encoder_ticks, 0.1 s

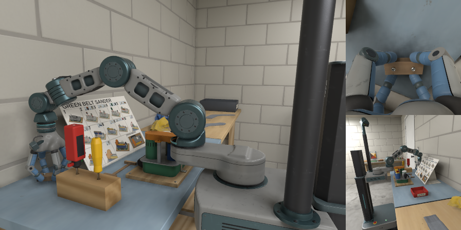R joints 5 -14 50 68 -1 62 31, 712 66 21, 0 1 -100, 93 -35 -1, 44, tips 0 -31 157, 31 0 157, 0 32 157, -33 0 157. Torso joints 572. Base. Camera 64 668 370, 29 -94 -17, -95 -30 1
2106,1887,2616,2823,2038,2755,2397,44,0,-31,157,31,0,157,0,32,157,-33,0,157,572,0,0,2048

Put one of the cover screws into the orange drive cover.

2106,1887,2615,2823,2038,2755,2397,30,0,-30,156,29,0,156,-1,31,156,-31,0,156,572,0,0,2048
